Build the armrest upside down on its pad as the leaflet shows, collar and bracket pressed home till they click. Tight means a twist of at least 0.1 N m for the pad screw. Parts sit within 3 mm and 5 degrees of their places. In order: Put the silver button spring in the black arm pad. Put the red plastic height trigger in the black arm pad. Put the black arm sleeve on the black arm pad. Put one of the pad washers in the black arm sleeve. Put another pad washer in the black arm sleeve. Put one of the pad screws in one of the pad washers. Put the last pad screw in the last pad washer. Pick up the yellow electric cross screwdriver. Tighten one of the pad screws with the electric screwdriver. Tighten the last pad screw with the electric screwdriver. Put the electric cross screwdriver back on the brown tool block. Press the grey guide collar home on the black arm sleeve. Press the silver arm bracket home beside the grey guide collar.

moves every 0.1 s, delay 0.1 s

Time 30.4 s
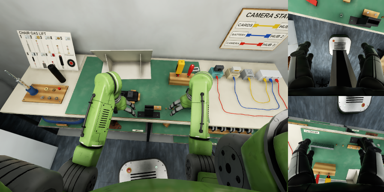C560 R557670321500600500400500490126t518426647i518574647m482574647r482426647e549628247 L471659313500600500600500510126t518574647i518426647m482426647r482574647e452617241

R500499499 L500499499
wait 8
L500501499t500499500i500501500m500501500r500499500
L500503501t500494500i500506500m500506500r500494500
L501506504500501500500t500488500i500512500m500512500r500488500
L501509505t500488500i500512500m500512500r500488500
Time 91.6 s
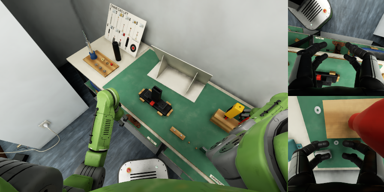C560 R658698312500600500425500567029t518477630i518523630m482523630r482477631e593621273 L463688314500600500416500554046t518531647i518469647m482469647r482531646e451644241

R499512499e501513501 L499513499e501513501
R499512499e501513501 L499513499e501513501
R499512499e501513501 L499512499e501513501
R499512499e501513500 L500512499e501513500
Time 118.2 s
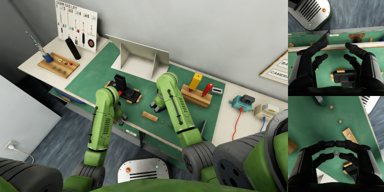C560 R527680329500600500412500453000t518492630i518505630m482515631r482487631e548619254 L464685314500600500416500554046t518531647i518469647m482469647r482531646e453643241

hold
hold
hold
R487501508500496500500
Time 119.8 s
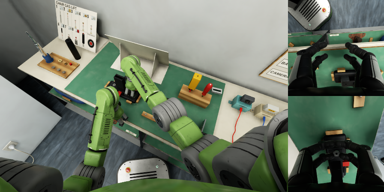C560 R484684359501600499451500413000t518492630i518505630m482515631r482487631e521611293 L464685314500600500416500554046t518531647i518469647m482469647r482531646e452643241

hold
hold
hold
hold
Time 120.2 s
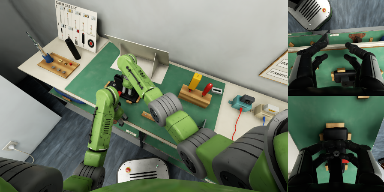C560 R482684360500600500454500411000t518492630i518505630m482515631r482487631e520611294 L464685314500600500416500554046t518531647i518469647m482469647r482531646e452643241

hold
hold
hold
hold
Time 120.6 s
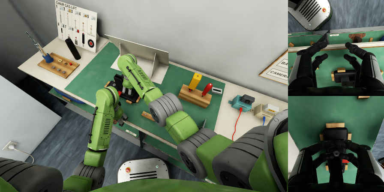C560 R482684360500600500454500411000t518492630i518505630m482515631r482487631e521611294 L464685314500600500416500554046t518531647i518469647m482469647r482531646e452643241

R502499499t500502499i500497499
hold
hold
hold
R502508499i500498499
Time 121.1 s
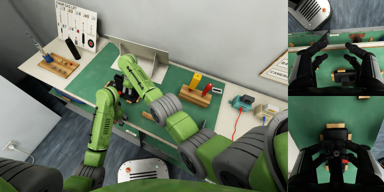C560 R482684361500600500454500411000t518492630i518504630m482515631r482487631e521611294 L464685314500600500416500554046t518531647i518469647m482469647r482531646e452643241

R502515499
R502514500500499500500
R501509500
R501505499
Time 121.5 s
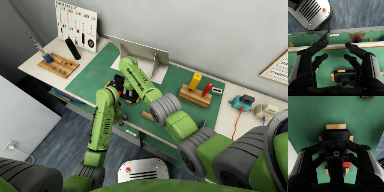C560 R483689361500600500455500411000t518492630i518505630m482515631r482487631e520612295 L464685314500600500416500554046t518531647i518469647m482469647r482531646e452643241

hold
R501500498t500501499m500496498r500503498
hold
hold
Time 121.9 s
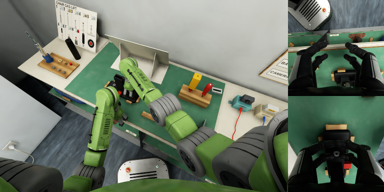C560 R483690361500600500455500411000t518492630i518505630m482515631r482487631e521612295 L464685314500600500416500554046t518531647i518469647m482469647r482531646e452643241

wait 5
Rt500497500i500504500m500499499r500500499
Rt500490502i500513501m500504500r500494500
Rt500487501i500517500m500507500r500491500
Rt500489501
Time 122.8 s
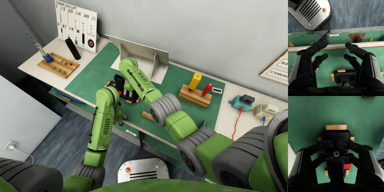C560 R483690361500600500455500411014t518483631i518514631m482517630r482484630e521613295 L464685314500600500416500554046t518531647i518469647m482469647r482531646e452643241

Rt500495500i500508500r500493501
Rt500499499r500495500
hold
Rr500497500
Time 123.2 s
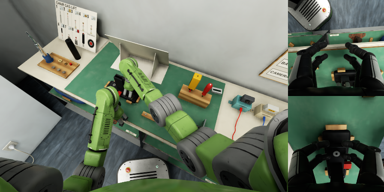C560 R483690361500600500455500411027t518478630i518521630m482522630r482477630e521613295 L464685314500600500416500554046t518531647i518469647m482469647r482531646e452643241

Rr500500501
hold
Rr500502501
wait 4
R501489498t500503500i500497500m500497500r500503500 L488500500500499500500
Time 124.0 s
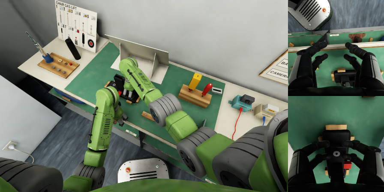C560 R483690361500600500455500411027t518478630i518522631m482522630r482478631e521612295 L464685314500600500416500554046t518531647i518469647m482469647r482531646e452643241

R503480496t500503499i500495498m500495498r500506498 L475502500500497500500
R509481487t500508497i500487494m500487494r500513494 L465503500500496500500
R517489476t500512494i500481489m500481490r500519489 L461503501500495500500
R524498468t500499501i500500501m500500501r500500501 L466502501500496501500
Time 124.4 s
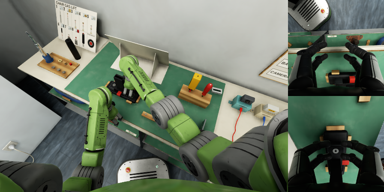C560 R486683357500600500455500411014t518484628i518514627m482514627r482486627e525614287 L452686315501600500413501550046t518531647i518469647m482469647r482531646e451643240

R528504463t500495503i500509505m500508505r500492505 L475501500501497501500
R529508461 L487500500
R529511460i500507503m500507503
R529512461
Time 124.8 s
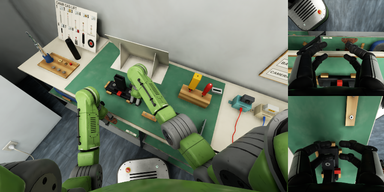C560 R497685341500600501454501411020t518482630i518518630m482517630r482483630e535620270 L443687316501600500412500547046t518531647i518469647m482469647r482531646e450643241

R527512463
R523511468
R517508476
R509504487
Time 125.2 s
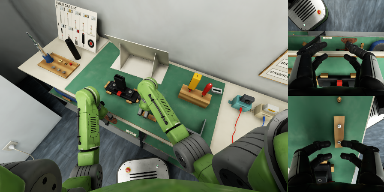C560 R508690326500600500454500411022t518481630i518519630m482519630r482482631e543623257 L443687316500600500412500547046t518531647i518469647m482469647r482531646e450643241

R503501496
hold
R500500499
hold
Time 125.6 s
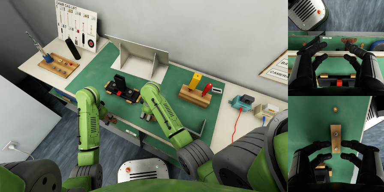C560 R509691325500600500455500411022t518481630i518519630m482519630r482482631e544623256 L443687316500600500412500547046t518531647i518469647m482469647r482531646e450643241

hold
hold
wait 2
R500501500
hold
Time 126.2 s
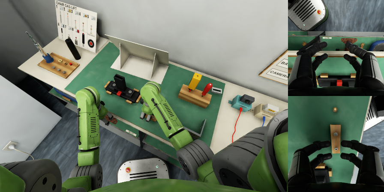C560 R509691325500600500455500411022t518481630i518519630m482519630r482482631e543623256 L443687316500600500412500547046t518531647i518469647m482469647r482531646e450643241

hold
hold
R500508500
R499516501
R500517500
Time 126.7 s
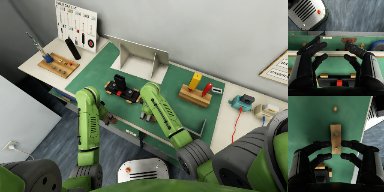C560 R509693325500600500454500411022t518481630i518519630m482519630r482482631e543624256 L443687316500600500412500547046t518531647i518469647m482469647r482531646e450643241

R500512500
R500507499
hold
hold
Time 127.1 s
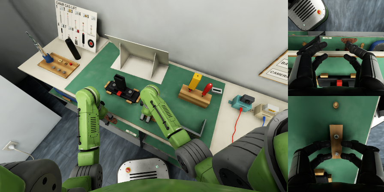C560 R509699325500600500454500411022t518481630i518519630m482519630r482482631e543626257 L443687316500600500412500547046t518531647i518469647m482469647r482531646e450643241

hold
Rt500506500i500495500m500495500r500505500
hold
Rr500505500
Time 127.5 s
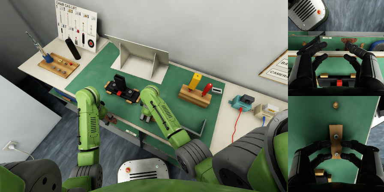C560 R509699325500600500455500411015t518485630i518516630m482516630r482484631e543626257 L443687316500600500412500547046t518531647i518469647m482469647r482531646e450643241

Rt500503500i500495500m500495500r500505500
Rt500502500i500495500m500495500r500505500
Rt500503500i500495500m500495500r500505500
Rt500503500i500495500m500495500r500505500
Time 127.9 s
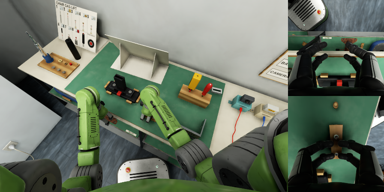C560 R509698325500600500455500411006t518488630i518511630m482511631r482489631e543626257 L443687316500600500412500547046t518531647i518469647m482469647r482531646e450643241

Rt500504500i500495500m500501500r500500499
Rt500504500i500495500m500500499r500500499
Rt500504500i500496500m500500499r500500499
Rt500504500
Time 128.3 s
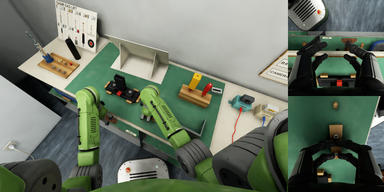C560 R509698325500600500455500411000t518493631i518506631m482511630r482490630e543626257 L443687316500600500412500547046t518531647i518469647m482469647r482531646e450643241

Rt500501499i500497498m500497499r500503499
Rt500500498
Rt500501498i500496497m500495498r500505498
Ri500496498
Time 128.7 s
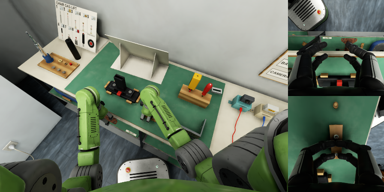C560 R509698325500600500455500411000t518492630i518506630m482511630r482490630e543626257 L443687316500600500412500547046t518531647i518469647m482469647r482531646e450643241

hold
hold
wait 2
R500490499
R500480500m500495498
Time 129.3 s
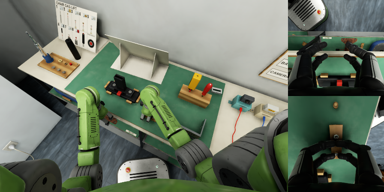C560 R509698325500600500455500411000t518492630i518505630m482511631r482490631e543626257 L443687316500600500412500547046t518531647i518469647m482469647r482531646e450643241

R499474502
R495471505
R485471517
R475476528i500497498
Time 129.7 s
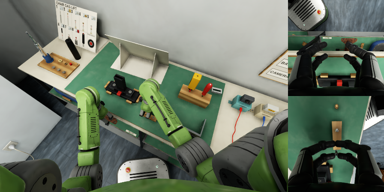C560 R506685329500600500454500411000t518492630i518505630m482511631r482490631e541621261 L443687316500600501412500547046t518531647i518469647m482469647r482531646e450643241

R469484536500501500500
R466492539
R465498540t500501499
R467501538
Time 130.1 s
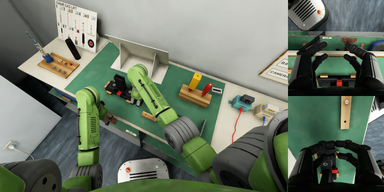C560 R491681345501600499454500411000t518492630i518505630m482511631r482490631e529616279 L443687316500600500412500547046t518531647i518469647m482469647r482531646e450643241

R472502532i500498499
R479502524
R488501513
hold
